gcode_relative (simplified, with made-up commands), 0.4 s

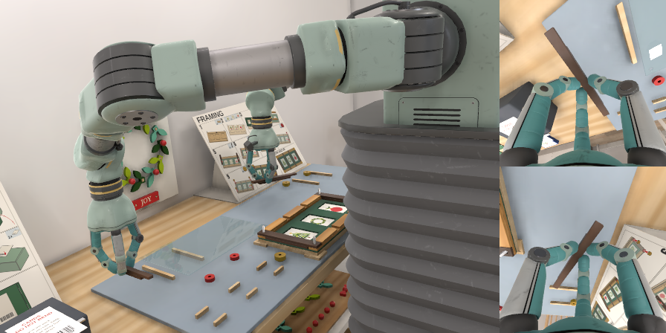R 574 -158 86, 1 4 -100, 94 -35 -1, 12, tips 0 -16 147, 11 8 145, -11 8 145. L 541 391 78, 0 1 -100, -1 -100 -1, 10, tips 0 17 147, 9 -7 145, -9 -7 145. Base. Camera -163 847 492, 59 -75 -28, -80 -59 -9

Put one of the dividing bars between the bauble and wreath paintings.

T1 G91 G1 X-93.2 Y14.2 Z-0.5 A3.3 B4.7 C-32.1 S0.0
T2 G91 G1 X0.0 Y0.0 Z0.0 A0.0 B0.0 C0.0 S0.0
T2 M100 (thumb) 0.0 0.0 1.0
T2 M100 (index) 0.8 0.2 -0.3
T2 M100 (middle) 0.1 0.0 1.0
